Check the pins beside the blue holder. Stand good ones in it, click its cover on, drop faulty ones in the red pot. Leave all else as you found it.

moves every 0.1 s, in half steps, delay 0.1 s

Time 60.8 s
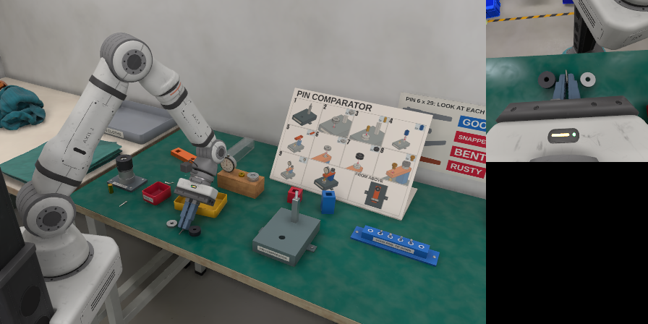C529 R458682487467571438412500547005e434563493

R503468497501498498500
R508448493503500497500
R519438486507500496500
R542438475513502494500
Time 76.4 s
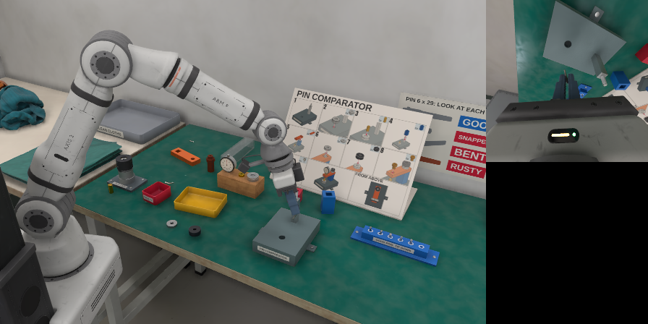C529 R540655468534594493507505600005e438559463

R621502484505516474500
R622502488505516474500
R620504491506514473500
R619508493506514473500
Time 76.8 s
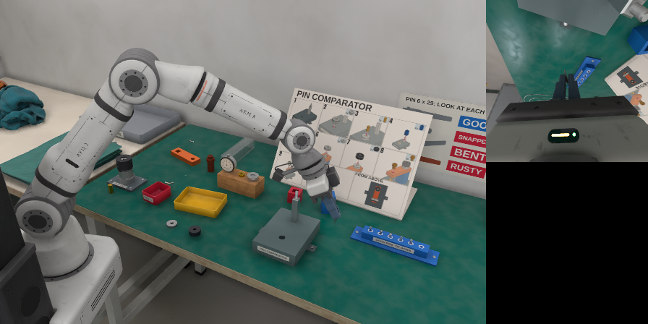C529 R565655464549587492518499598005e451569463

R620510495507514475500
R620514497505514475500
R618518498505514474500
R613524501507514475500
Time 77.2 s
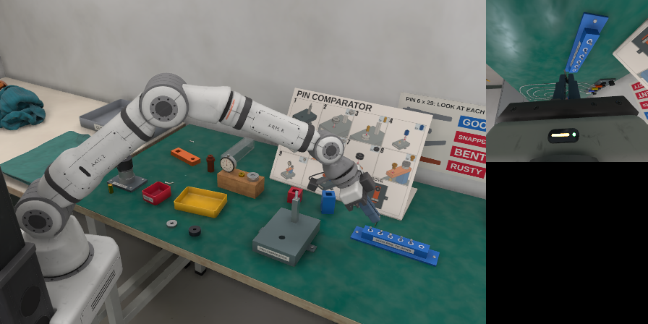C529 R589657463562577489527491596005e465585463

R607530503506512477500
R591538504504510480500
R571544506503508482500
R545540505503506489500
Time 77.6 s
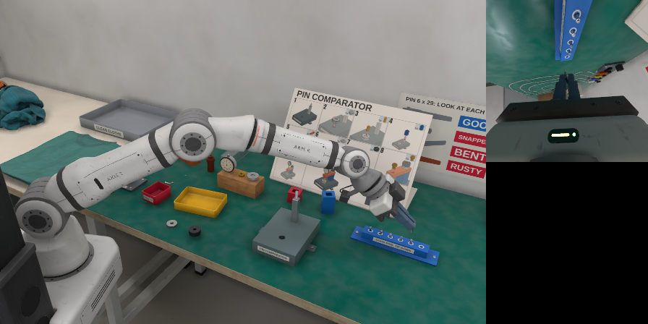C529 R609664463572568486534483593005e477606464

R525534505
R511522503
R505512503499500498500
hold
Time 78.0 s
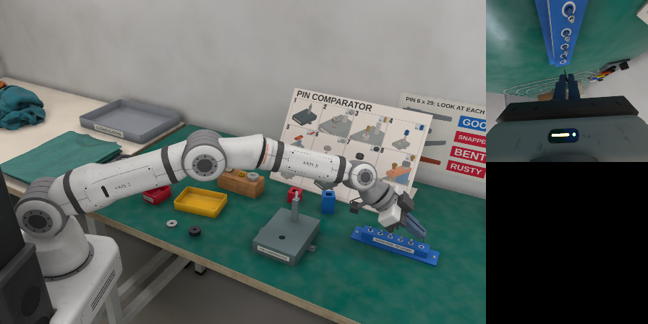C529 R614669463574566485535481592005e479613465

R501502502
hold
hold
hold
